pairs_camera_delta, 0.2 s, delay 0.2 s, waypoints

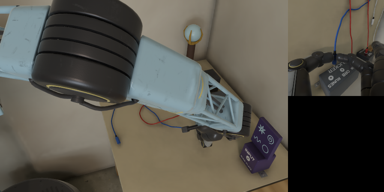R 196 106 920, -13 17 98, -18 -97 14, 4, tips 0 -17 158, 30 97 176, 0 10 160, -30 94 176. Base. Camera 757, -1 -74 -67

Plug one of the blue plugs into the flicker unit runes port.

position x=+44 y=+6 z=+19 rotation rx=+2.0 ry=-3.7 rz=-2.6 grip=-4 thumb thumb_x=+0 thumb_y=+19 thumb_z=-13 index index_x=+0 index_y=+0 index_z=+0 middle middle_x=+0 middle_y=-28 middle_z=-21 ring ring_x=+0 ring_y=+0 ring_z=+0 | base forward=+0 left=+0 turn_left=+0.0
